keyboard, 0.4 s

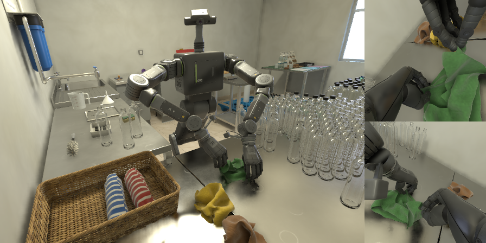R 156 517 755, 22 96 17, 64 0 -77, 0, tips 14 46 122, 20 56 125, 4 54 125, -12 50 122, -27 52 110. L 283 592 753, 0 100 -3, 1 3 100, 11, tips 16 -38 121, 21 -62 123, 4 -67 124, -13 -66 122, -27 -67 109. Base. Camera 604, -2 38 93, 100 4 0

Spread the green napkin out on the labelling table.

L> a1 s2 z11 thumb 0 3 1 index 0 -3 1 middle 0 -1 0 ring 0 3 0 little 0 3 0
